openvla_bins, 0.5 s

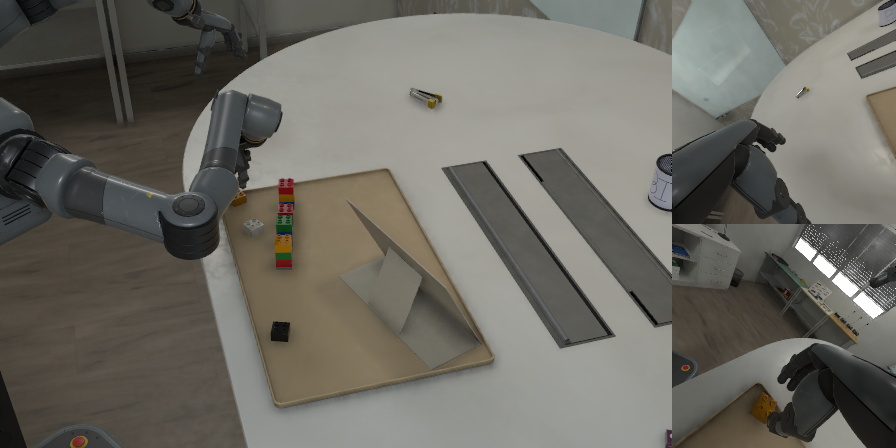R -217 -104 1907, 1 79 61, -57 -50 65, 40, tips 16 18 123, 26 75 125, 6 75 125, -13 40 66. L -254 -354 1934, 0 79 62, -68 45 -57, 96, tips 17 13 122, 29 -106 123, 6 -107 125, -18 -107 121. Camera 2225, 0 -79 -62

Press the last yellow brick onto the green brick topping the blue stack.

129 134 131 128 128 128 107 128 128 128 128 128 128 128 128 128 128 128 128 128 128 128 128 128 128 255 128 128 128 128 128 128 128 128 128 128 128 128
